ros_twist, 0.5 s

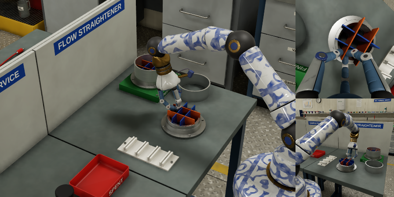R 547 -100 61, -34 -1 -94, 0 100 -1, 7, tips 0 -13 146, 9 6 145, -8 6 146. Base. Camera -150 1244 1185, 42 -69 -58, -85 -52 0

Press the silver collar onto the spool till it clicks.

twist: {linear: {x: 0.002, y: -0.011, z: 0.048}, angular: {x: 0.00, y: 0.00, z: 0.00}}
gripper: {position: 0.045}
thumb: {thumb_x: 0.000, thumb_y: -0.035, thumb_z: 0.001}
index: {index_x: 0.034, index_y: 0.017, index_z: 0.000}
middle: {middle_x: -0.033, middle_y: 0.016, middle_z: 0.000}
cmd_vel: {linear: {x: 0.000, y: 0.000}, angular: {z: 0.000}}
